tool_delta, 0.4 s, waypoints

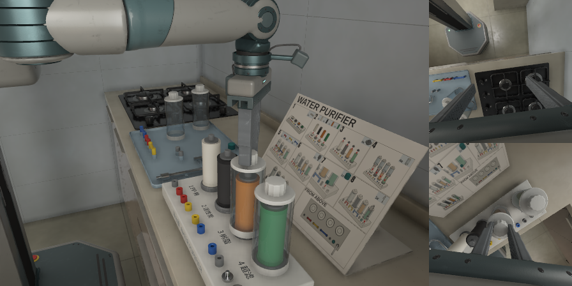R 66 296 609, 0 100 0, -38 0 -92, 35. L -471 80 1528, 0 100 0, -38 0 93, 128. Base. Camera 532, 0 40 91, 100 1 0

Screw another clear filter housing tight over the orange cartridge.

R500500502500500615466 L500501500500500500500 B501500500
